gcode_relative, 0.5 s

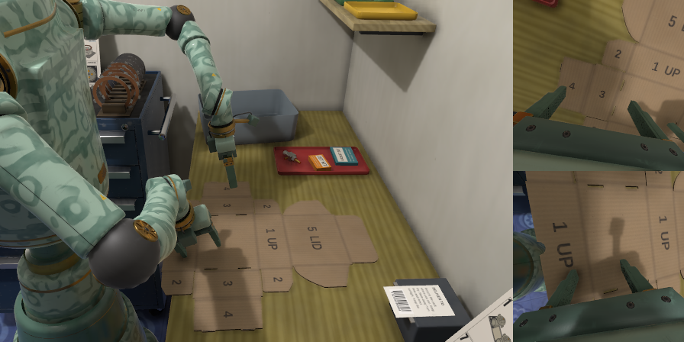R 352 -39 831, 29 28 -92, 95 4 31, 75. L 437 179 904, 17 0 -99, 3 -100 0, 110. Base. Camera 391 -804 1507, 10 85 -52, 99 -10 3

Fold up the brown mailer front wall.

T1 G91 G1 X-23.5 Y0.8 Z-1.5 A0.0 B0.0 C0.0 S75.0
